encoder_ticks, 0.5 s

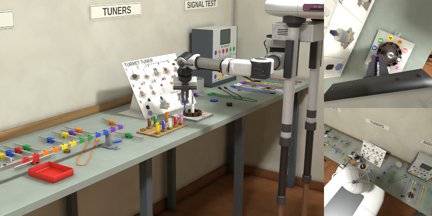R joints -107 90 88 106 71 80 57, 576 329 89, 22 -31 -93, -81 -58 0, 8. Torso joints 564. Base. Camera -793 2336 659, 58 -78 -24, -80 -60 -1
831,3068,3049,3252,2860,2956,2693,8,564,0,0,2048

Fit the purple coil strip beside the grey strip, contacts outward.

832,3065,3054,3252,2864,2951,2692,5,564,0,0,2048
